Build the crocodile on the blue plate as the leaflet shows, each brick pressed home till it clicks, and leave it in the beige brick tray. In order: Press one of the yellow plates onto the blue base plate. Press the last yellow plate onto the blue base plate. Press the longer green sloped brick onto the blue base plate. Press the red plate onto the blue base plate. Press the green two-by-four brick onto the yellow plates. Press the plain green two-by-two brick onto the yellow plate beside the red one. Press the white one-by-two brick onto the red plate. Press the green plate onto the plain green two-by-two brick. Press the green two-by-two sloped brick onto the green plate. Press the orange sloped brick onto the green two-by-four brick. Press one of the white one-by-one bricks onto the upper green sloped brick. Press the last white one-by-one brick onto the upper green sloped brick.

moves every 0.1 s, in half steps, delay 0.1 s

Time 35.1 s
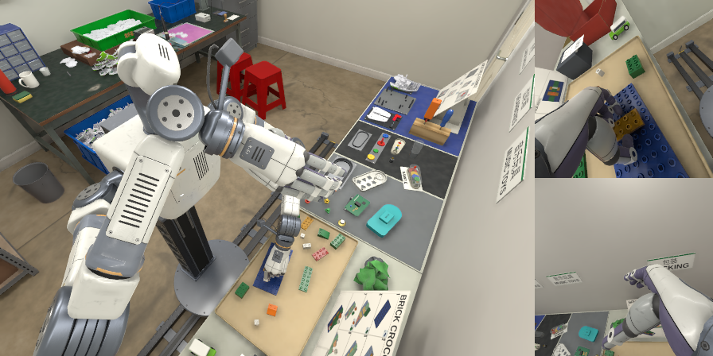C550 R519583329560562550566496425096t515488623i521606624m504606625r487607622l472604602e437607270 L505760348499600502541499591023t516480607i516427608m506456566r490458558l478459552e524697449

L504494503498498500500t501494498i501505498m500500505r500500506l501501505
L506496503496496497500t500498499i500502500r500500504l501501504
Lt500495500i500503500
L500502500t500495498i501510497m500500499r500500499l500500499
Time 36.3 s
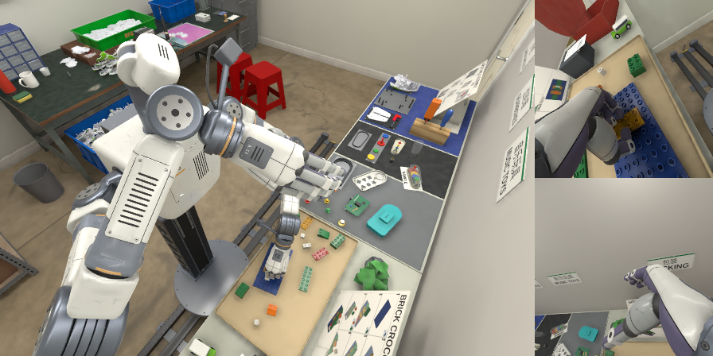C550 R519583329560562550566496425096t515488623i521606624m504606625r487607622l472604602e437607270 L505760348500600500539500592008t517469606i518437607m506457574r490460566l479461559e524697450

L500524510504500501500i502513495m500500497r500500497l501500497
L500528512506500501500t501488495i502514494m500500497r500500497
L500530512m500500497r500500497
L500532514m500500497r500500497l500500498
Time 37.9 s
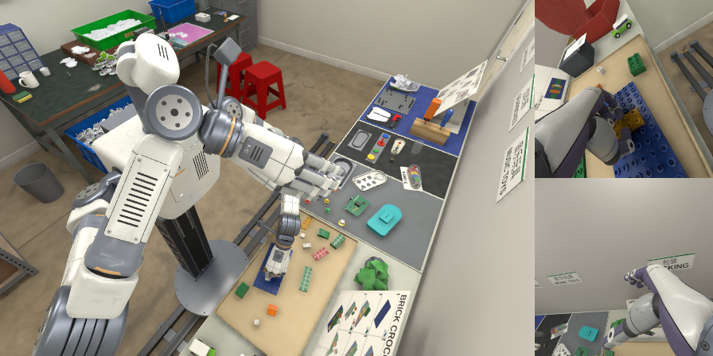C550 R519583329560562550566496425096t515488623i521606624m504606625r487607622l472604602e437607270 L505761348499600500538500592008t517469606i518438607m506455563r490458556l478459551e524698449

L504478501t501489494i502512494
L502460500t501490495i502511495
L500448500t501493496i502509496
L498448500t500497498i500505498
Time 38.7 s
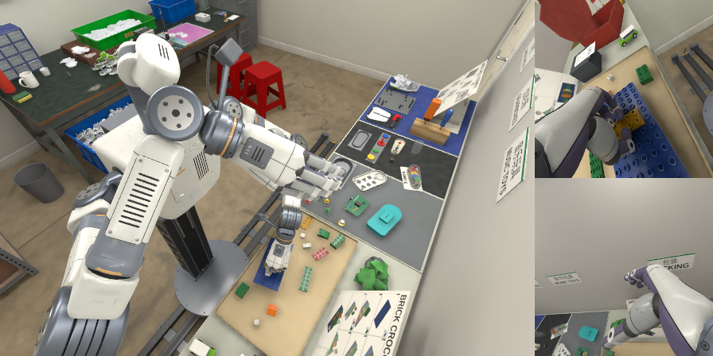C550 R519583329560562550566496425096t515488623i521606624m504606625r487607622l472604602e437607270 L506749348499600500538500592008t518469607i518438608m506455563r490457556l478458551e527694450

hold
hold
Lt500497499i500504499
Lt501500505i499496509m500500501r500500501
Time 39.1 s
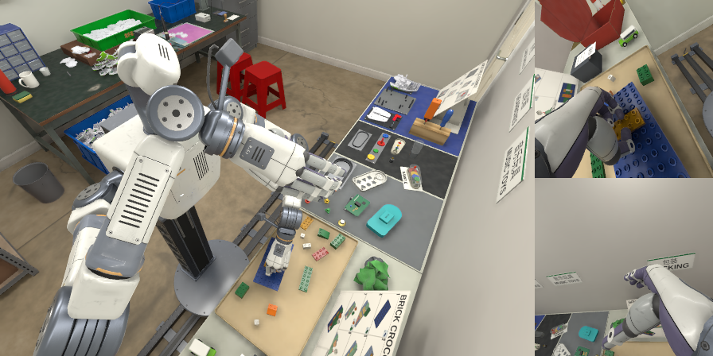C550 R519583329560562550566496425096t515488623i521606624m504606625r487607622l472604602e437607270 L506749348499600501538500592008t517469607i518438608m506455563r490457556l478458551e527694450

Lt501516515i497478517m500501505r500501502l501501501
Lt498533517i495462515m500500507r500501503l500500503
Lt499538511i499463506m500499507r500502507l501503505
Lt499527502m500500506r500501505l500501504
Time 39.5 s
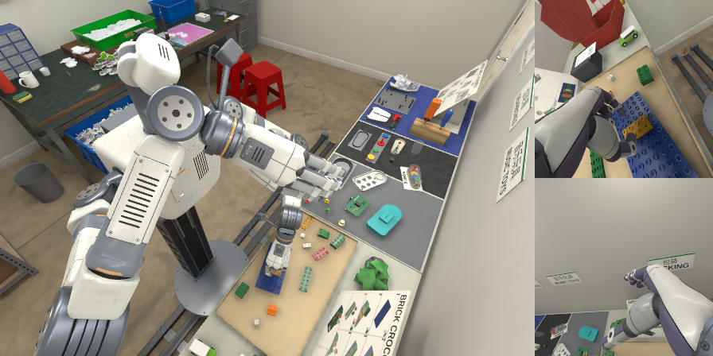C550 R519583329560562550566496425096t515488623i521606624m504606625r487607622l472604602e437607270 L506749348499600501538500592032t518484621i514417625m506456567r490458558l478459552e527694450

Lt499514498i502491498m500501505
Lr500500502l500500502
Lt498503499i500499500r500500502
L502498502t499490501i500510502r500501503l501501503
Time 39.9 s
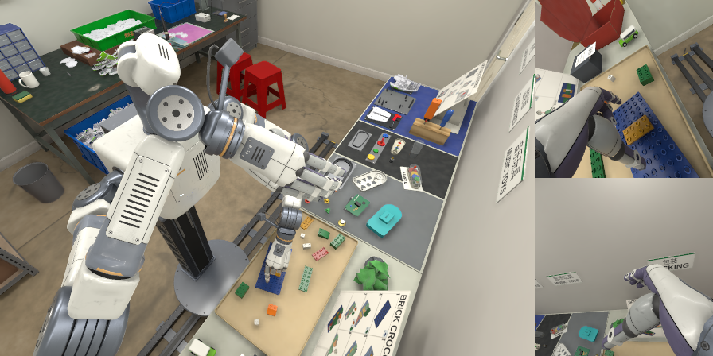C550 R519583329560562550566496425096t515488623i521606624m504606625r487607622l472604602e437607270 L506749348499600501538500592071t516512623i515394624m506456574r490459563l478460556e527694450

L507490509500494500500t500489501i500518502
L513480520500488500500t500485501
L523478534500478500500t500488500i500511500r500500501l500500501
L532484548500470500500t500487500i500511500
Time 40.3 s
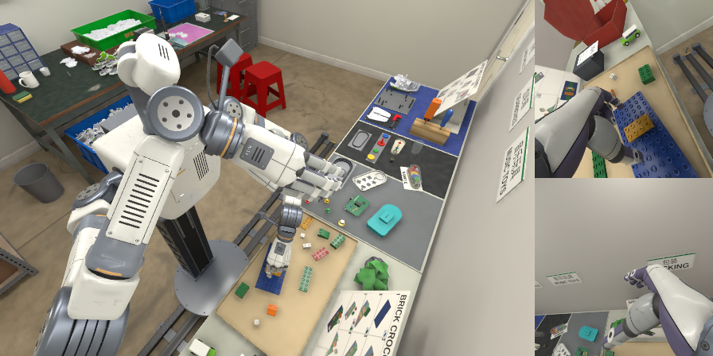C550 R519583328560562550566496425096t515488623i521606624m504606625r487607622l472604602e437607270 L507747350499600501535500594053t516501624i515410626m506457574r490460566l479461559e527693453

L539492557500464500500t500487500i500512500
L543496566500460500500t500494500i500504500
L545498567500458500500t500481498i501516498m500500498r500500498l500500498
L545500567500458500500t500498500i500503500m499500500r499500500l501500500
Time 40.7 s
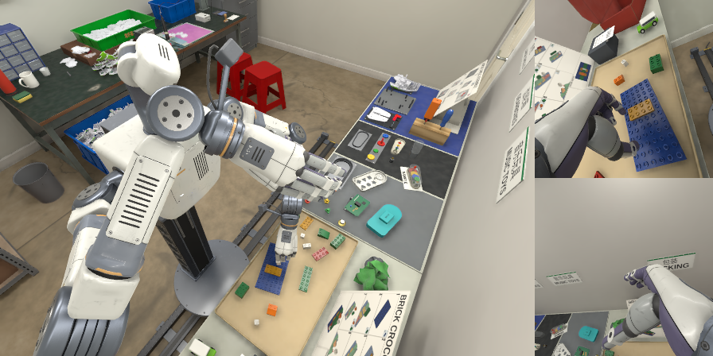C550 R519583329560562550566496425096t515488623i521606624m504606625r487607622l472604602e437607270 L514745360499600500514500599032t515486624i515422626m506456574r490460566l479461560e525690465

L543500566500458500500t500498500
L543500566500458500500m500500501r500500501l500500501
L545500567500458498500
L545502567500458498500
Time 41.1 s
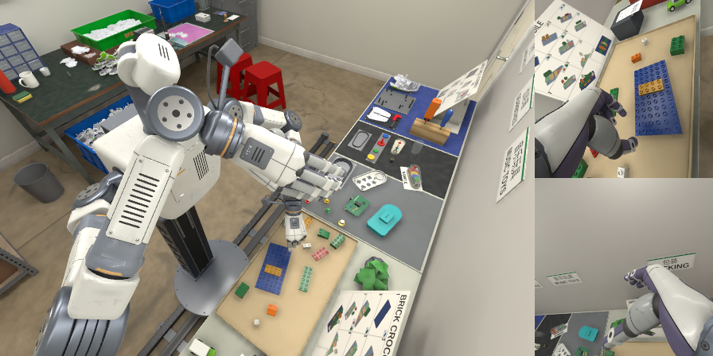C550 R519583329560562550566496425096t515488623i521606624m504606625r487607622l472604602e437607270 L522745372499600500487500599026t515482624i515425626m506457574r490460566l479461559e521684478

L545500567500458500500
L543500566500458500500
L545500567500458500500
L543502566500458498500
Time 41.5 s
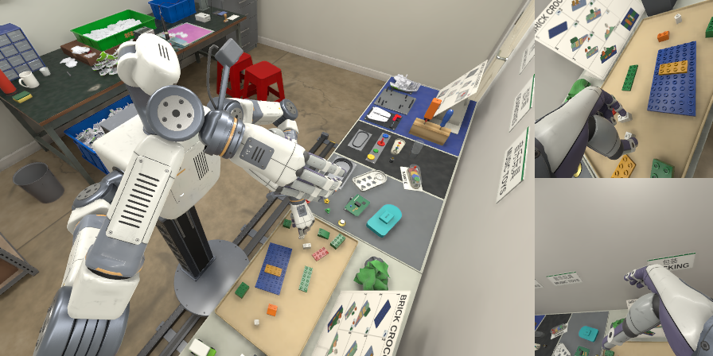C550 R519583329560562550566496425096t515488623i521606624m504606625r487607622l472604602e437607270 L531745385499600500460500592026t515482624i515425626m506457574r490460566l478461560e517678488

L545502567500458500500
L545502567500458500500
L542504562502462500500
L537508555502466498500
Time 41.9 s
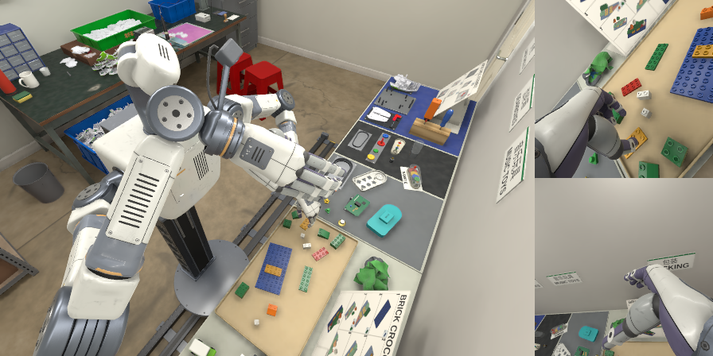C550 R519583329560562550566496425096t515488623i521606624m504606625r487607622l472604602e437607270 L540745397499600499437500577026t515482624i515425626m506457574r490460566l478461560e514671495

L527518541502474498500
L520524528500482500500
L510520514500490500500
hold
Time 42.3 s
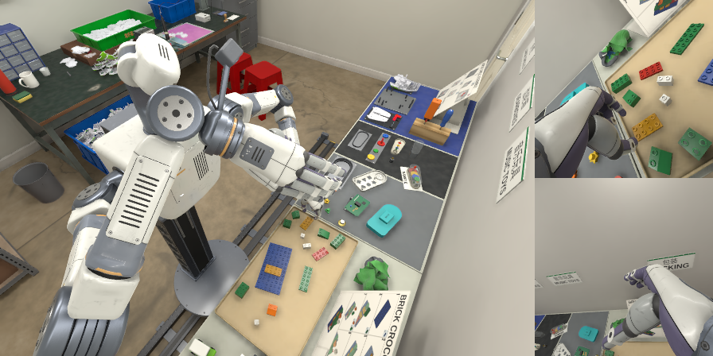C550 R519583329560562550566496425096t515488623i521606624m504606625r487607622l472604602e437607270 L546748405500600500424500565026t515482624i515425626m506457574r490460566l478461560e512668497

hold
hold
L498508500
L496518499
